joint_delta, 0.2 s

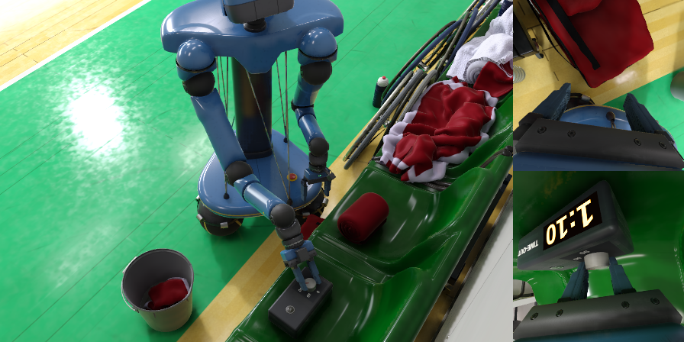R joints -21 48 68 -1 -64 1, 803 55 616, 75 27 -61, -33 94 0, 38. L joints 0 -35 141 4 -88 -166, 287 200 382, 31 -7 -95, 22 -97 14, 94. Torso joints 197. Camera 1536 -186 1997, -66 8 -75, 14 99 -2

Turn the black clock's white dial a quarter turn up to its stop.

R471507490389489621490 L500499500500501500500
